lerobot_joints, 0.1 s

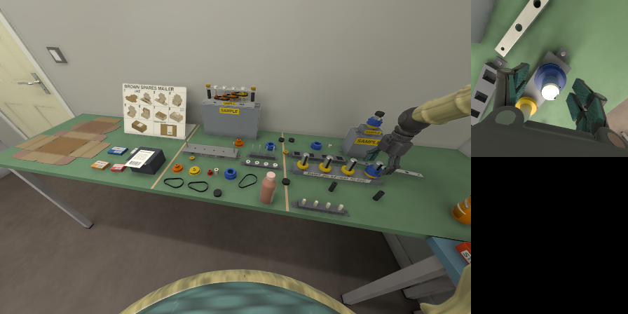R joints 155 38 -22 97 -29 -47 -113, 624 -681 960, 0 0 -100, -100 -9 0, 80. Torso joints 597. Base. Camera 135 -6 1455, 76 -4 -65, -5 -100 0
{"j1.pos": 154.7, "j2.pos": 37.5, "j3.pos": -22.0, "j4.pos": 96.7, "j5.pos": -28.5, "j6.pos": -46.8, "j7.pos": -112.8, "grip.pos": 71, "t1.pos": 597.4, "forward.pos": 0.0, "left.pos": 0.0, "turn_left.pos": 0.0}

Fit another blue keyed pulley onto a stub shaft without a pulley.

{"j1.pos": 154.7, "j2.pos": 35.4, "j3.pos": -20.2, "j4.pos": 94.3, "j5.pos": -26.4, "j6.pos": -50.4, "j7.pos": -112.9, "grip.pos": 71, "t1.pos": 597.8, "forward.pos": 0.0, "left.pos": 0.0, "turn_left.pos": 0.0}
